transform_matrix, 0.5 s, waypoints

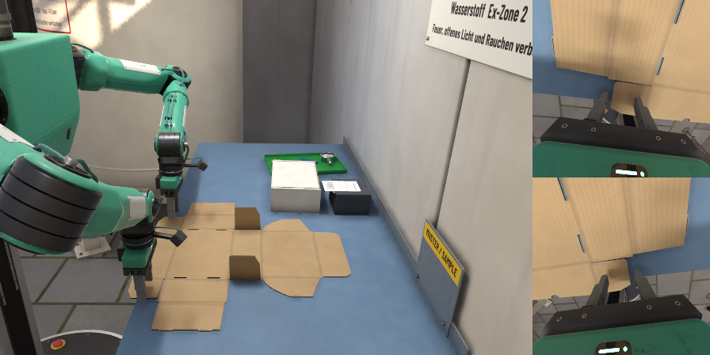R 368 -172 31, -1 8 -100, 0 -100 -8, 48. L 369 180 29, -1 -8 -100, 0 -100 8, 48. Base. Camera 619 -969 647, 2 92 -40, 100 -2 2
right matrix: 1.000 0.005 -0.014 0.368 0.006 -0.997 0.079 -0.172 -0.014 -0.079 -0.997 0.031; gripper: 0.048
left matrix: 1.000 0.000 -0.006 0.369 -0.001 -0.997 -0.083 0.180 -0.006 0.083 -0.996 0.029; gripper: 0.048
base: 0.000 0.000 0.000

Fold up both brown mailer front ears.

right matrix: 1.000 0.004 -0.013 0.367 0.005 -0.997 0.080 -0.172 -0.013 -0.080 -0.997 0.013
left matrix: 1.000 0.000 -0.007 0.367 -0.001 -0.996 -0.085 0.180 -0.007 0.085 -0.996 0.012
